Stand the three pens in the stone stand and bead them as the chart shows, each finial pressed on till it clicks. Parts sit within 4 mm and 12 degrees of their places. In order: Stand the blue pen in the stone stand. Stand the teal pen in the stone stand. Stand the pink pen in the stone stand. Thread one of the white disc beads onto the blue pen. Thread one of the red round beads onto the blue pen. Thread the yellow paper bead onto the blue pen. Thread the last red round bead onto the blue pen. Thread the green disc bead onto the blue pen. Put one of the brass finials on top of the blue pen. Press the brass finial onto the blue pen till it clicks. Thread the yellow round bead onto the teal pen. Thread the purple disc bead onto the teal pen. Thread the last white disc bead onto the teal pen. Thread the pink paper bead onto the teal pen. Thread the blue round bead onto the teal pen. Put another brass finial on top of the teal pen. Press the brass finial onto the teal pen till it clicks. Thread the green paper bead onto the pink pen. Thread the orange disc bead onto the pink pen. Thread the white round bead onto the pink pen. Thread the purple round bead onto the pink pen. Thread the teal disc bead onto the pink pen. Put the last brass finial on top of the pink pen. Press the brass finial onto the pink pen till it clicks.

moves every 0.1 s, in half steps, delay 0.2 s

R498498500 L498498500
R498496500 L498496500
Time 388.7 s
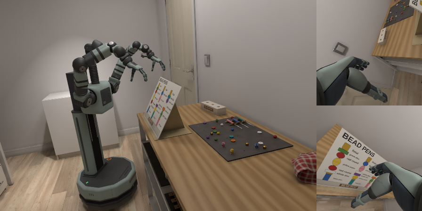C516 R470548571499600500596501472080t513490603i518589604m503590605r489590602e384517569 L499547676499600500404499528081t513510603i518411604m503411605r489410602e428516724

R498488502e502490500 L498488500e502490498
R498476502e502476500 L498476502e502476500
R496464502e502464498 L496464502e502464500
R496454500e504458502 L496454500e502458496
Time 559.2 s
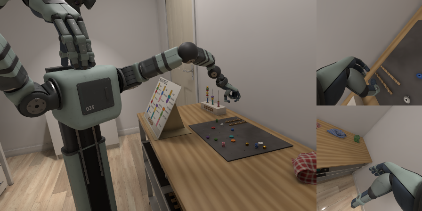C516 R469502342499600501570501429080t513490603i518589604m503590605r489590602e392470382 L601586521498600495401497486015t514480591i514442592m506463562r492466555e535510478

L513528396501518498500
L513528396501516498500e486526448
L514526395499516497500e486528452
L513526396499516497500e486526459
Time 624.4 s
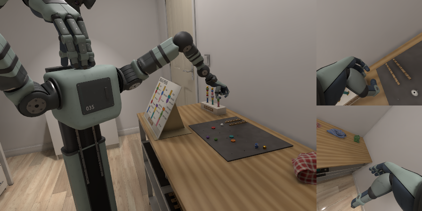C516 R469502342500600500570501429080t513490603i518589604m503590605r489590602e392470382 L591583538508599485410501456015t514480591i514441592m506464562r491466555e532498493

L485534391505500504500e478520401
L486534393505500502500e471524402
L484534392505502502500e466526408
L483534394504502502500e461526415
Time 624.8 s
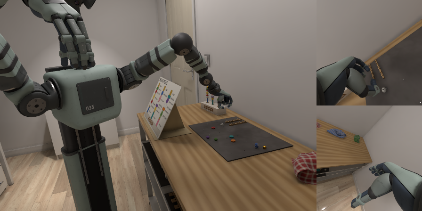C516 R469502342499600501570501429080t513490603i518589604m503590605r489590602e392470382 L588590515505599489410500457015t514480591i514441592m506464562r491466555e529500472

L483534394504502502500e457528420
L484534392505500504500e454530427
L486536402505500504500e458532438
L488542414504502502500
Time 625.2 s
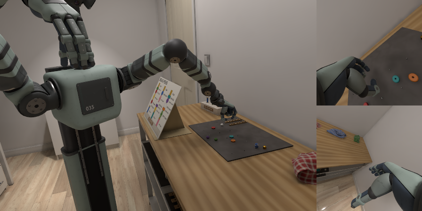C516 R468502342500600501570501429080t513490603i518589604m503590605r489590602e392470382 L585598492504600493409501458015t514480591i514441592m506464562r491466555e520505454

L490542439502502501500
L494538469
L497526492
L499512502
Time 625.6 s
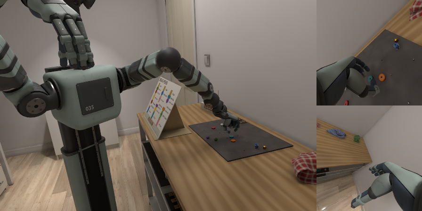C516 R468502341500600501570501429080t513490603i518589604m503590605r489590602e392470382 L583606475502600495409500459015t514480591i514441592m506464562r491466555e513512443

L499502502500500500500
hold
hold
hold
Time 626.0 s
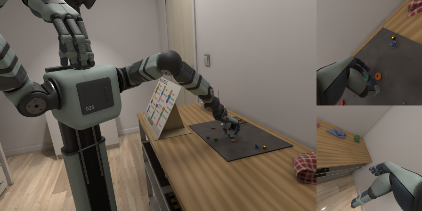C516 R468502342500600501570501429080t513490603i518589604m503590605r489590602e392470382 L583609475502600495409500459015t514480591i514441592m506464562r491466555e513515442

hold
hold
L499498502
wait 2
L501510498
L504522495
L503524497
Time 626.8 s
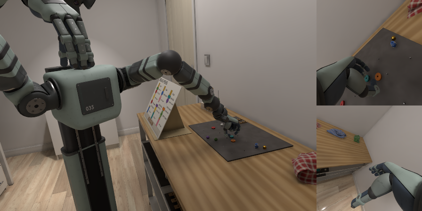C516 R468502341500600501570501429080t513490603i518589604m503590605r489590602e392470382 L583610475502600495409500459015t514480591i514441592m506464562r491466555e514515442

L501522498
L498518499
L497516501
hold
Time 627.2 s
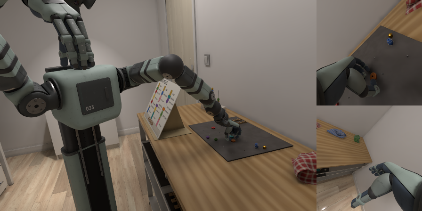C516 R468502341500600501570501429080t513490603i518589604m503590605r489590602e392470382 L584614474502600496409500459015t514480591i514441592m506464562r491466555e515518442

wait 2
Lt501498500i500502500
Lt501495500i500505500
Li500505500
Li500505500
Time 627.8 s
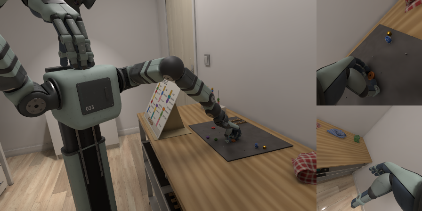C516 R468502341500600501570501429080t513490603i518589604m503590605r489590602e392470382 L584616474502600496409500459015t514480591i514442592m506464562r491466555e515520442

Lt500498500i501505500
Lt499502499i500501499
Lt500500498i501502498m500500499r500500499
Lt500498498i500503498m500500497r500500497
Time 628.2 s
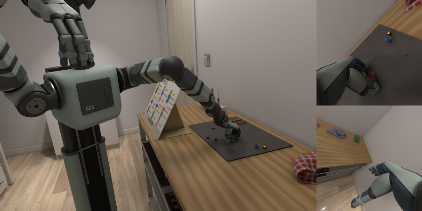C516 R468502341500600501570501429080t513490603i518589604m503590605r489590602e392470382 L584616474503600496409500459008t515476591i515447592m506464562r491466555e515520442

Lt500496499
L499500502m500500497
Li500504499m500500497r500500498
Li501504499r500500498
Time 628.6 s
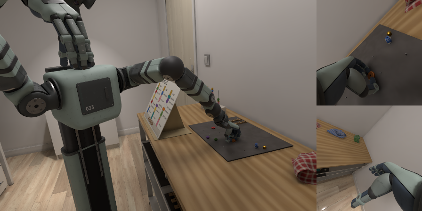C516 R468502341500600501570501429080t513490603i518589604m503590605r489590602e392470382 L584616474502600496409500459008t514476590i515448591m506464560r491466553e515520442

Lm500500497r500500498
L499500502
L499494502r500499498
L499484502m500499499
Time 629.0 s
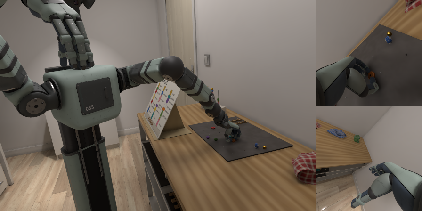C516 R468502341500600501570501429080t513490603i518589604m503590605r489590602e392470382 L584616474503600496409500459007t514475590i515448592m506464556r491466551e515520442

L498464504
L500450511
L501444538e502466514
L505444568e516468527
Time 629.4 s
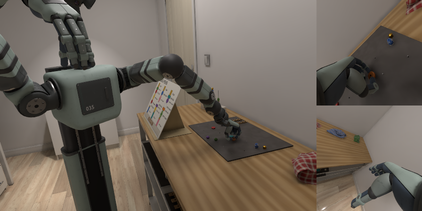C516 R469502341500600501570501429080t513490603i518589604m503590605r489590602e392470382 L584612474503600496409500459008t514476590i515448592m506463554r491465549e515517442

L508452591500498500500
L510460601
L509462603
L509462603
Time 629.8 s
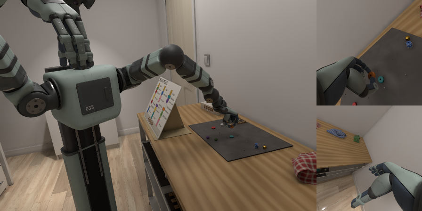C516 R468502341500600501570501429080t513490603i518589604m503590605r489590602e392470382 L585601487503600496409501458008t514476590i515448592m506463554r491465549e517509448

L507462604500498500500
L507462604
L507462604t501498499r500499499e528488569
L507462602
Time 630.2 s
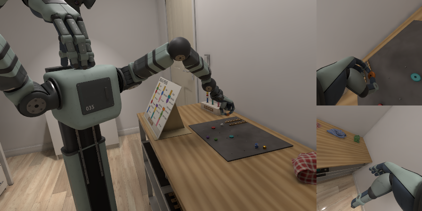C516 R468502342500600501570501429080t513490603i518589604m503590605r489590602e392470382 L587593509502600495409500457008t514476590i515448592m506463554r491465549e526503463

L507462602501498498500
L507462604
L507460604
L507462602
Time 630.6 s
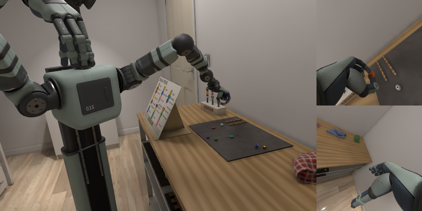C516 R469502342500600501570501429080t513490603i518589604m503590605r489590602e392470382 L589585534502600495410500456008t515476591i515448592m506463554r491464548e532499483

L506464601
L506464601500498500500
L507468604
L507474604
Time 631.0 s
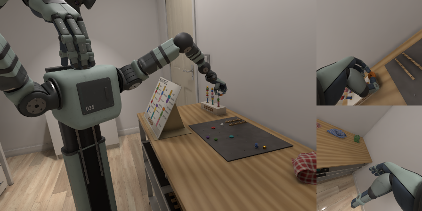C516 R469502342500600501570501429080t513490603i518589604m503590605r489590602e392470382 L591578556502600495410500456008t515476591i515448592m506463554r491464548e533499502

L504486594
L504496580
L501508551
L500516524
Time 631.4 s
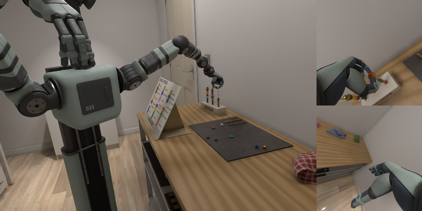C516 R469502342500600501570501429080t513490603i518589604m503590605r489590602e392470382 L593574575502600495410499456008t515476591i515448592m506463554r491464548e531502518

L499512508
hold
hold
hold
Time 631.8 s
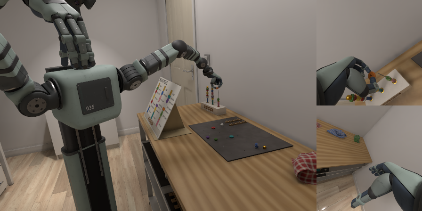C516 R469502342499600501570501429080t513490603i518589604m503590605r489590602e392470382 L594576582502600495410500456008t515476591i515448592m506463554r491464548e530506525

hold
hold
L496498498
hold
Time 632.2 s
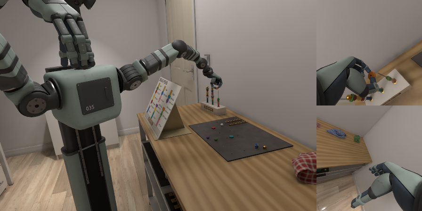C516 R468502342500600501570501429080t513490603i518589604m503590605r489590602e392470382 L594577582502600495410500455008t515476591i515448592m506463554r491464548e530506525

hold
hold
L500498491498500504500
L505498485495500507500
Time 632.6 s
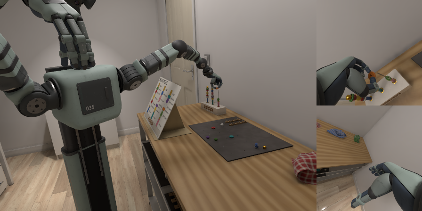C516 R469502342500600501570501429080t513490603i518589604m503590605r489590602e392470382 L594577582502600495410500455008t515476591i515448592m506463554r491464548e530506525

L505500485495500507500
L502506490496500505500
L501506494
L496506498
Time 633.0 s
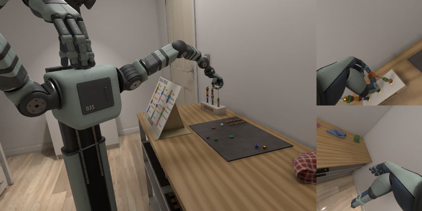C516 R469502342500600501570501429080t513490603i518589604m503590605r489590602e392470382 L595577579498600492411495456008t515476591i515448592m506463554r491464548e530506526

L496506498
L498510499
L497520501
L497532501
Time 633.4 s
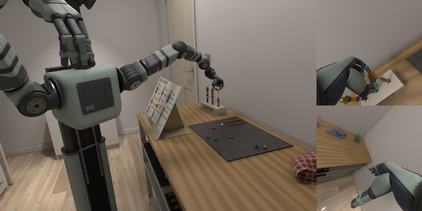C516 R469502342500600501570501429080t513490603i518589604m503590605r489590602e392470382 L595579579498600492411494456008t515476591i515448592m506463554r491464548e531507526

L496538500
L496536500
L496532500
L497526501
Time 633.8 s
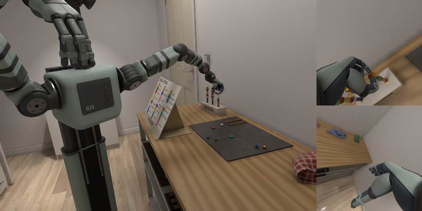C516 R469502342500600501570501429080t513490603i518589604m503590605r489590602e392470382 L595586579498600492411494456008t515476591i515448592m506463554r491464548e531510526

L497514501
hold
hold
Li500503499
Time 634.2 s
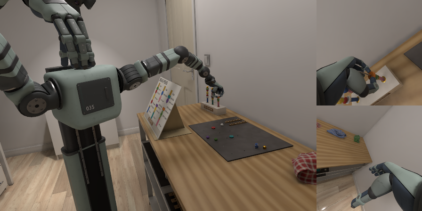C516 R469502342500600501570501429080t513490603i518589604m503590605r489590602e392470382 L595591579498600492411494456008t515476591i515448592m506463554r491464548e532513527

Lt500499500i500501500
Lt500501500i500499500
hold
Lt500501500i500499500
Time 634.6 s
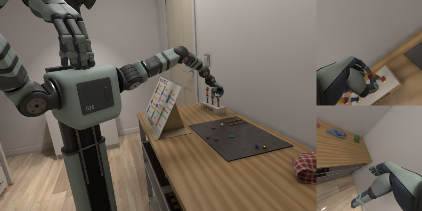C516 R469502342500600501570501429080t513490603i518589604m503590605r489590602e392470382 L595591579498600492411494456008t515476591i515448592m506463554r491464548e532513527

Lt500502500i500498500
Lt500504500i500497500
Lt499504500i499495500m500501503r500501503
Lt499502500m500500505r500502505
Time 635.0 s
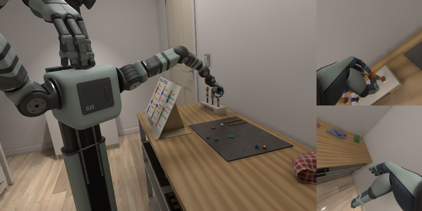C516 R469502342500600501570501429080t513490603i518589604m503590605r489590602e392470382 L595591579498600492411494456011t515478591i515446592m506463554r491464548e532513527

Lt499500500m500501506r500502505
Lr500501504
Lm499500503r500500503
L496494498
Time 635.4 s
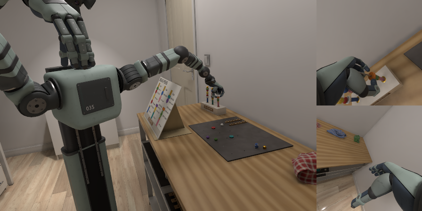C516 R469502342500600501570501429080t513490603i518589604m503590605r489590602e392470382 L595591579498600492411494456015t514480591i514442592m506464560r491466553e532513527

L496474498
L498452499
L496428498
L495418491
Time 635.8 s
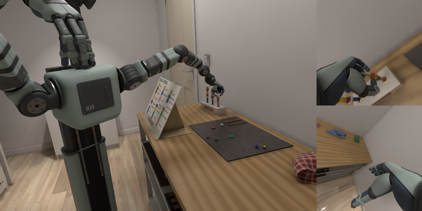C516 R469502342499600501570501429080t513490603i518589604m503590605r489590602e392470382 L595588579498600492411494456015t514480591i514442592m505463562r491466555e532512527

L488442458498508499500e503464460
L482478422496516498500
L480512406495520496500
L481532404495522496500
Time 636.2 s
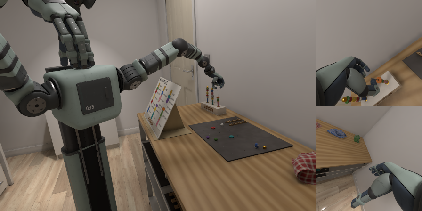C516 R468502342500600500570501429080t513490603i518589604m503590605r489590602e392470382 L593575573498600491409495459015t514480591i514442592m505463562r491466555e531504522

L480546408495522496500
L480552412495522496500
L479556414495524498500
L481556415495522498500
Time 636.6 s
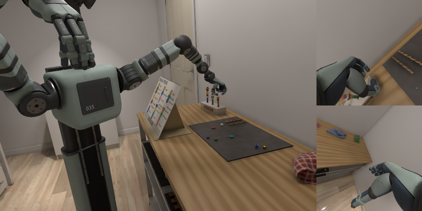C516 R469502342499600501570501429080t513490603i518589604m503590605r489590602e392470382 L590582552500599488403497475015t514480591i514442592m505463562r491466555e533501508

L481556415495522496500
L482556418495522496500
L483558429495518498500
L487556446495514498500
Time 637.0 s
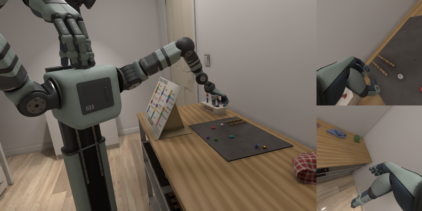C516 R469502342500600501570501429080t513490603i518589604m503590605r489590602e392470382 L586595534500599485400498492015t514480591i514442592m505463562r491466555e535504501

L490548469
L494534489
L496516498
hold
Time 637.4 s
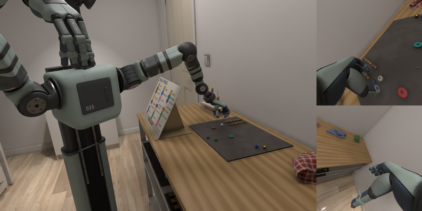C516 R469502342499600501570501429080t513490603i518589604m503590605r489590602e392470382 L584607523500598482400500500015t514480591i514442592m505463562r491466555e538510499

hold
L499510493t500498500i500502500
L499524488i500502499
L499528493t500496499i501505498m500500498r500500498
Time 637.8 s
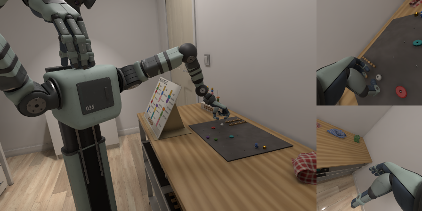C516 R468502342500600501570501429080t513490603i518589604m503590605r489590602e392470382 L584608523500598482400500500015t514480591i514442592m505463562r491466555e538511500

L498526495t500499500i500501500m500500501r500500501
L496522498t500499499i500502499m501500500r501500500
L497516501t500500501i500499501m500500501r500500501e503518497
L498508499
